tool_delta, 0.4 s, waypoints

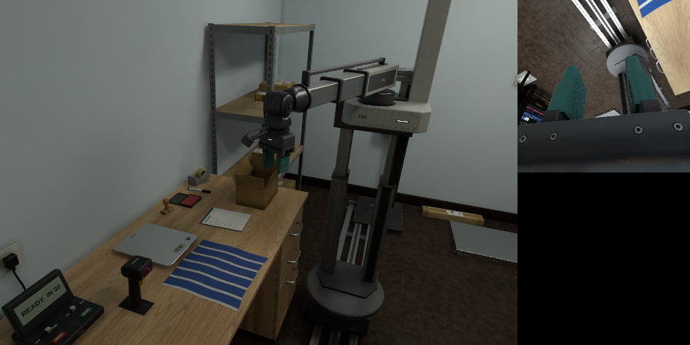R 61 401 931, 1 100 0, -69 1 72, 45. Base. Camera 1647, 1 42 91, 100 -3 0

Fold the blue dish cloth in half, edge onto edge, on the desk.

R628534500500501541483 B500500500
